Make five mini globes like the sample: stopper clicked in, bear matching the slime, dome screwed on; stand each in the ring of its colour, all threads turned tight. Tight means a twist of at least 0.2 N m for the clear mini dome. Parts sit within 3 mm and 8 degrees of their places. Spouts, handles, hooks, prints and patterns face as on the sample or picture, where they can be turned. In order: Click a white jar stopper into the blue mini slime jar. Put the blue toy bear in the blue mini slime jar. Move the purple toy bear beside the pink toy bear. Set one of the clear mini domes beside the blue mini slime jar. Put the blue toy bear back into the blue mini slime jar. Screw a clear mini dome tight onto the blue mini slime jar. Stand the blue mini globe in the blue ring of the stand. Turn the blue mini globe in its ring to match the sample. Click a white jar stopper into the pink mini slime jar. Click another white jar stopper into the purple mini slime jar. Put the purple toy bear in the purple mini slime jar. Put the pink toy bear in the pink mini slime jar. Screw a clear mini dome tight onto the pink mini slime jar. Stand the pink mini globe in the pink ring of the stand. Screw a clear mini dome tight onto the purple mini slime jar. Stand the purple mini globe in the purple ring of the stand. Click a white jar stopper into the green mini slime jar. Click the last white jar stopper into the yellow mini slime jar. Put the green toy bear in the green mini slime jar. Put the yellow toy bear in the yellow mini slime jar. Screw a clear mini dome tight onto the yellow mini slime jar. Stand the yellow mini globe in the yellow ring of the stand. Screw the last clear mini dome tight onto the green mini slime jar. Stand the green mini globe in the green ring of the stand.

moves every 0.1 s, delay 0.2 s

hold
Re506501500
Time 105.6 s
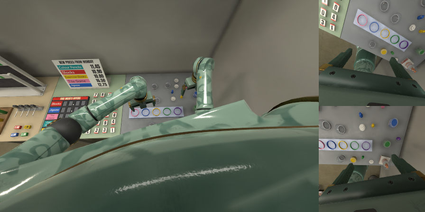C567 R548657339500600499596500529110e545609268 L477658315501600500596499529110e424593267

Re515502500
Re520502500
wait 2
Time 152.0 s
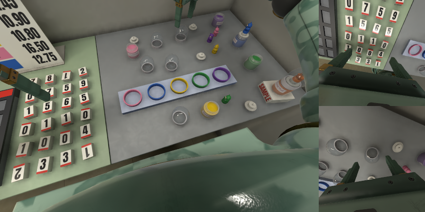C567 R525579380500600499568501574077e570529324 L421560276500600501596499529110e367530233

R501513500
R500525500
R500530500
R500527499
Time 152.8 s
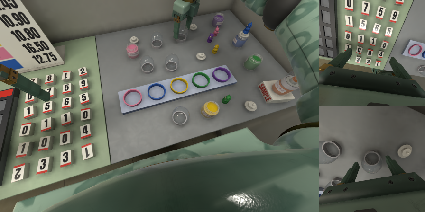C567 R525592380500600499568501574077e570537324 L421560276501600501596499529110e367530233

hold
hold
R500499499500500500460
R500499499500500500460
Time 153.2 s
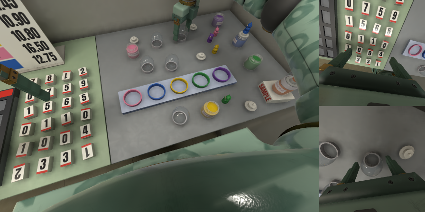C567 R525594381500600499568501573077e570537324 L421560276500600501596499529110e367530233

R500499499500500500460
R500499500500500500490
R501496500500500500490
R502491499500499500490
R509483498501497500500
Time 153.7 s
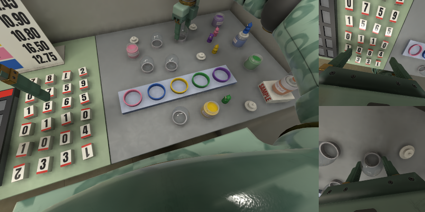C567 R525594380500600499568501573058e570537324 L421560276500600501596499529110e367530233

R518476497500495500500
R530472495500491500500
R540471494500488500500
R547472493500486500500
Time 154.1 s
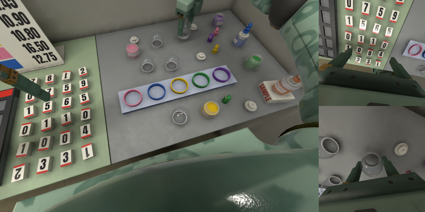C567 R529588380500600500565500576058e574535323 L421560276501600501596499529110e367530233

R549473493499485500500
R550476493499484499500
R551478493500484499500
R552480493500484500500
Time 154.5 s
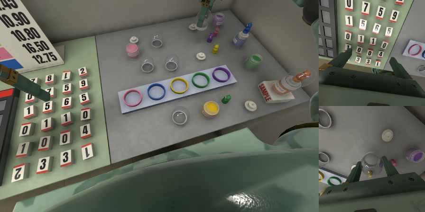C567 R547576377499600500549500587058e589530319 L421560276501600501596499529110e367530233

R553483493499484500500
R552486493499484500500
R550491493500485499500
R543496494500487500500
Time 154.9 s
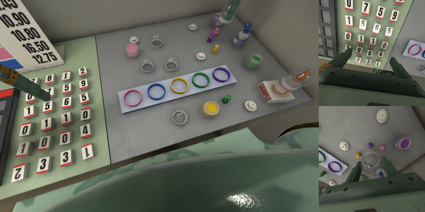C567 R566569375499600500530500595058e601529312 L421560276501600501596499529110e367530233

R531500495500491500500
R518501497500495499500
hold
hold
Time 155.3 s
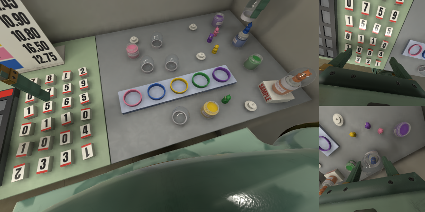C567 R586566372499600499509501600058e609529306 L421560276501600501596499529110e367530233

hold
R509504499501500500509
R518509498
R515518498500500501509
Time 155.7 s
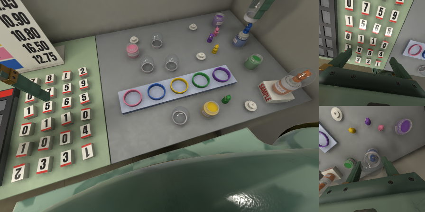C567 R588566372500600499507501600058e609529306 L421560276500600501596499529110e367530233

R506525499
R500526500500500500509
R499523500
R500517499
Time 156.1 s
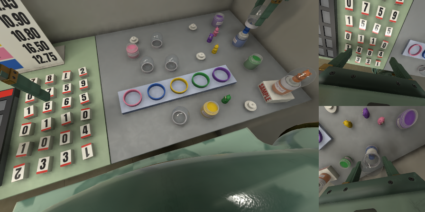C567 R593573372500600499507501600059e612533304 L421560276500600501596499529110e367530233

R500511499
hold
hold
hold
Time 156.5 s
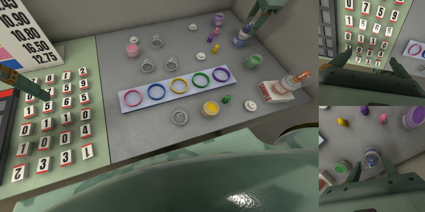C567 R593581371500600500507500600059e613536303 L421560276500600501596499529110e367530233

R500502500
R500504500
R500505499
R500505499500500500509
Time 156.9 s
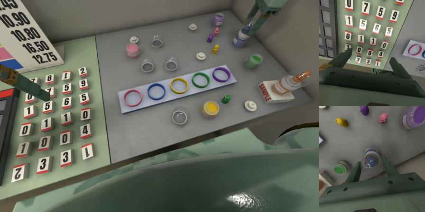C567 R593582372500600500507500600059e613536303 L421560276500600501596499529110e367530233

R500505500
hold
hold
hold
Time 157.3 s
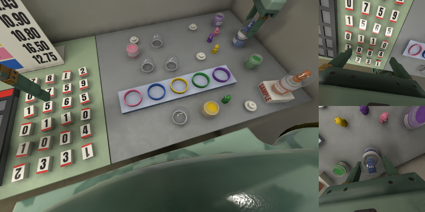C567 R593583372500600500507500600059e613537303 L421560276501600501596499529110e367530233

R500500499500500500490
hold
hold
R501498500
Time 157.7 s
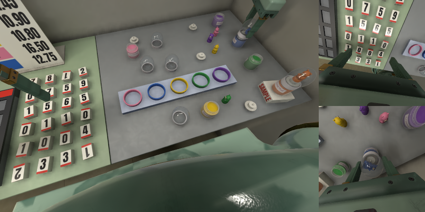C567 R593584372500600500507500600059e613537303 L421560276500600501596499529110e367530233

R501497500
R500496500
R500495499
R500496499
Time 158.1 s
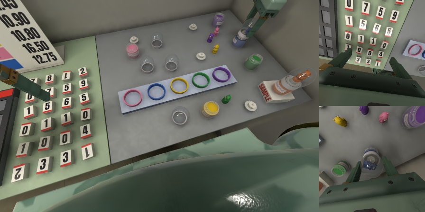C567 R593583372500600499507501600058e613537303 L421560276500600501596499529110e367530233

R500497499
hold
hold
hold
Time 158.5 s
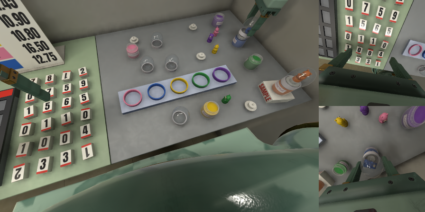C567 R593582372500600500507500600058e613536303 L421560276500600501596499529110e367530233

hold
R500500499500506500500e501495500
R500500499500514500500
R501499499501522500500
R500499498500529500500
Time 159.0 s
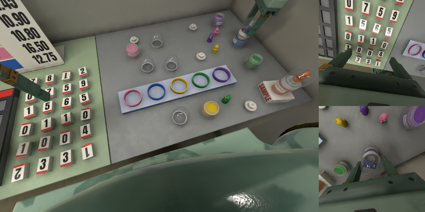C567 R593582371500600499510501599058e613535303 L421560276500600501596499529110e367530233

R500499498500533500500
R499499498500535500500
R500499499500536500500
R500499498500537500500
